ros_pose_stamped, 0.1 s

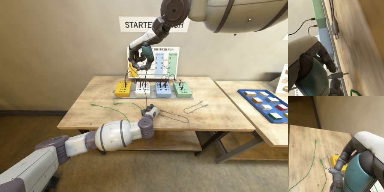R 606 17 400, -6 4 -100, 58 81 0, 0, tips 23 44 133, 28 69 135, 9 56 78. L 670 -18 34, 79 45 -42, -51 86 -5, 7, tips 24 -38 133, 26 -77 135, 9 -55 92. Base. Head 0 43. Camera 181 0 622, 73 0 -68, 0 -100 0
right_pose: {position: {x: 0.6059, y: 0.0173, z: 0.4003}, orientation: {x: -0.305, y: -0.952, z: -0.008, w: 0.033}}
right_gripper: {position: 0.0000}
right_thumb: {thumb_x: 0.0235, thumb_y: 0.0437, thumb_z: 0.1327}
right_index: {index_x: 0.0276, index_y: 0.0688, index_z: 0.1352}
right_middle: {middle_x: 0.0086, middle_y: 0.0563, middle_z: 0.0781}
left_pose: {position: {x: 0.6699, y: -0.0177, z: 0.0339}, orientation: {x: -0.237, y: 0.809, z: 0.124, w: 0.523}}
left_gripper: {position: 0.0071}
left_thumb: {thumb_x: 0.0242, thumb_y: -0.0385, thumb_z: 0.1330}
left_index: {index_x: 0.0263, index_y: -0.0774, index_z: 0.1350}
left_middle: {middle_x: 0.0089, middle_y: -0.0547, middle_z: 0.0924}
base: {forward: 0.0000, left: 0.0000, turn_left: 0.000}
head: {pan: -0.002, tilt: 0.750}

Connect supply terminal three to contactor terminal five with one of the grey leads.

right_pose: {position: {x: 0.6055, y: 0.0175, z: 0.4006}, orientation: {x: -0.305, y: -0.952, z: -0.008, w: 0.033}}
right_thumb: {thumb_x: 0.0249, thumb_y: 0.0517, thumb_z: 0.1290}
right_index: {index_x: 0.0294, index_y: 0.0609, index_z: 0.1305}
right_middle: {middle_x: 0.0086, middle_y: 0.0563, middle_z: 0.0780}
left_pose: {position: {x: 0.6724, y: -0.0165, z: 0.0338}, orientation: {x: -0.237, y: 0.809, z: 0.123, w: 0.523}}
left_gripper: {position: 0.0060}
left_thumb: {thumb_x: 0.0242, thumb_y: -0.0405, thumb_z: 0.1330}
left_index: {index_x: 0.0263, index_y: -0.0764, index_z: 0.1350}
left_middle: {middle_x: 0.0089, middle_y: -0.0548, middle_z: 0.0921}
base: {forward: -0.0001, left: 0.0001, turn_left: 0.000}
head: {pan: 0.000, tilt: 0.750}
